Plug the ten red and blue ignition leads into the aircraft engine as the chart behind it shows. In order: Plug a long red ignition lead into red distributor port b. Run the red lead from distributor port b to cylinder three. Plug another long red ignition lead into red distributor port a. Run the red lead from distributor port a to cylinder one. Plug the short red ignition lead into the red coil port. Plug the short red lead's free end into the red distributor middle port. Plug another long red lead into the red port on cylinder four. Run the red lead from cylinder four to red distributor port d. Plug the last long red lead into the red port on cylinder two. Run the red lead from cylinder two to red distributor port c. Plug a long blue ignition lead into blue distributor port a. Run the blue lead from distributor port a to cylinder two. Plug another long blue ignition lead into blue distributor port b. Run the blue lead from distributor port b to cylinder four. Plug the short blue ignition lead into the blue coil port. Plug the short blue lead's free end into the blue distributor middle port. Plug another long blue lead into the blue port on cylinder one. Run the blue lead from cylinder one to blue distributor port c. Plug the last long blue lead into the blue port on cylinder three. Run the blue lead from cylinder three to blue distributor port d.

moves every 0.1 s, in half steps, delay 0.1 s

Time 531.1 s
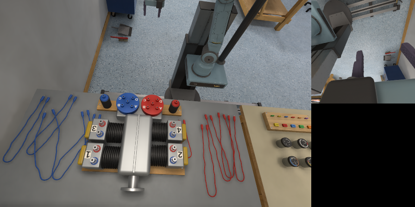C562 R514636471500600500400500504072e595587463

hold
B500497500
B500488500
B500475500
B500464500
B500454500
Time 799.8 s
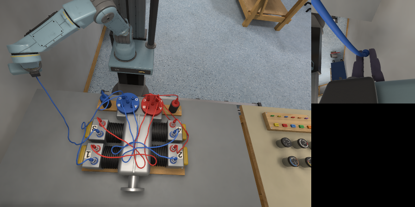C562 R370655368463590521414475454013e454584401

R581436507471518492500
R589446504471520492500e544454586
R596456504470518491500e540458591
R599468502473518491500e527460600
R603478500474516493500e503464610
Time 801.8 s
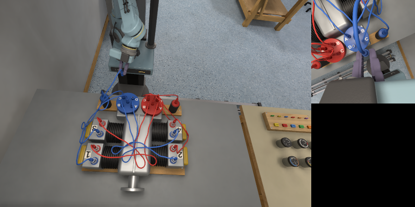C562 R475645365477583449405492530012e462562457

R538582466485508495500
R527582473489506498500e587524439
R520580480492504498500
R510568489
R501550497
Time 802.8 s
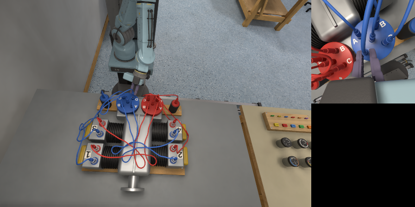C562 R486674357476577441407500537013e491570436

hold
hold
R497506499
R496512501
R497514502
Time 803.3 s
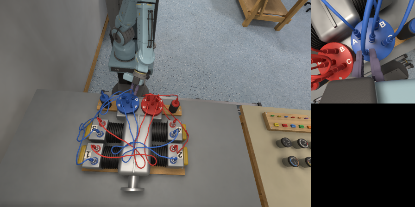C562 R486675357476577441407500537013e491570436

R498514501
R500514500
R500516500
R500518500
R501518502
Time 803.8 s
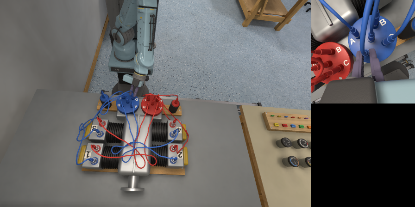C562 R485679357476577440407500538012e493572433

R500518500
R500518500
R500514500
hold
R500504500
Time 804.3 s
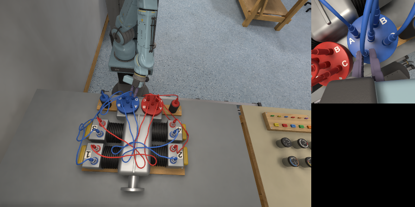C562 R485680357476576440407500538012e494573431

R500498500e504500507
R500496500e504500507
Re502498503
hold
hold
R500496500498500501510
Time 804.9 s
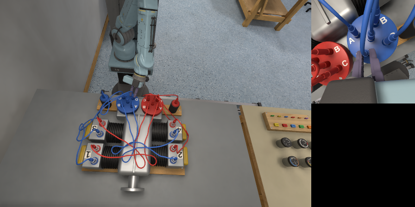C562 R485680357476577441407500538012e495573432

R500496500498500501509
hold
hold
hold
R503500501
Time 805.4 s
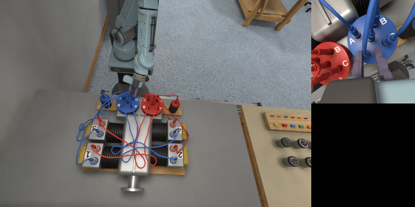C562 R485680357476577440407500538023e495573433

R506496501
R509474511
R513446523
R512432537504496499500
R514428551507490500500
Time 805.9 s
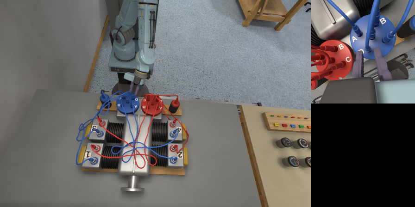C562 R487674359476576440407500537022e491570439

R517428566512480500500
R516432580514472500500
R516442580516468499500
R516454568519466500500
R517468551519466500500
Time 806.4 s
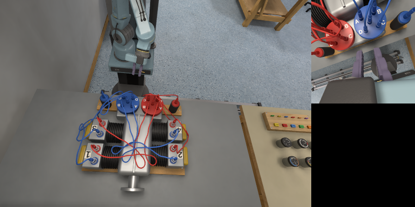C562 R491655377487583445402498519022e462562458

R515482531517466501500
R511498510517466501500
R511510491518466498500
R510516482516466499500
R511516483517468501500
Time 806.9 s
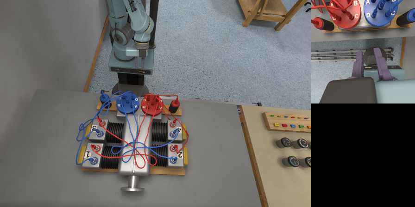C562 R495652384504591458401498486022e453562461

R508512487512476500500
R505506492504488499500
R500500500
hold
hold
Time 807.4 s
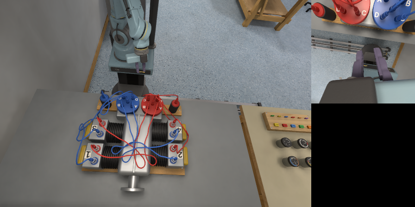C562 R497654381510594467405499470022e458562458

R500500500500500500540
R500500500500500500540
R500500500500500500540
R500500500500500500536
hold
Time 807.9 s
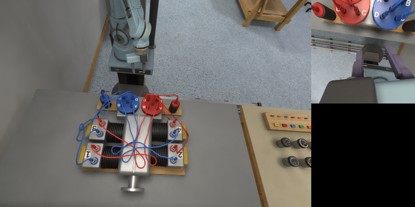C562 R496654381510594467405499470050e458562458

hold
hold
hold
hold
hold
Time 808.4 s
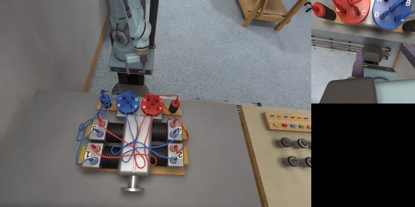C562 R496654381510594467405499470072e458562458

hold
hold
hold
hold
hold
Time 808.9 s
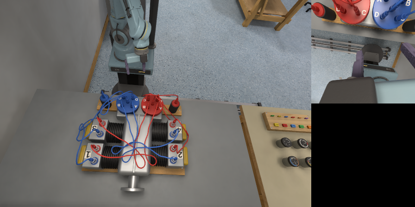C562 R496654381510594467405499470072e458562458

done
